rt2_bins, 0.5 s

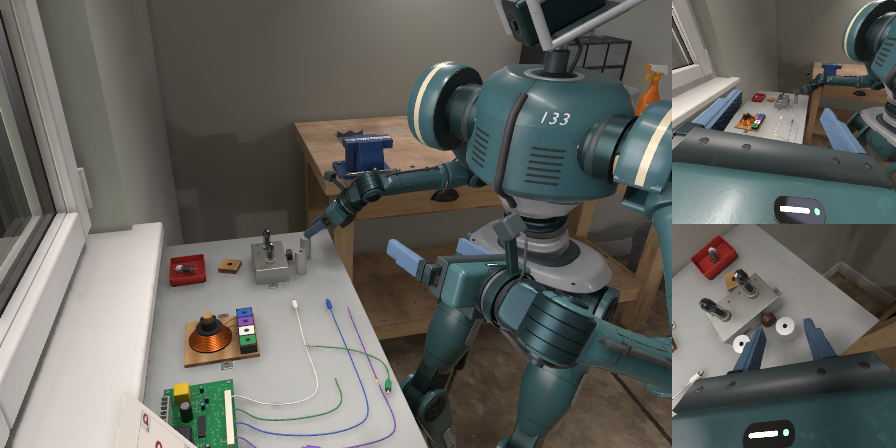R 174 -514 97, 38 -63 -68, -86 -52 0, 54. L 445 80 402, -25 -97 -8, -94 26 -23, 110. Base. Camera 942 443 757, -59 -66 -47, -75 66 0

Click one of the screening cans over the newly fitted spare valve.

0 130 124 118 129 128 128 145 128 128 128 128 128 128 0 128 128 128
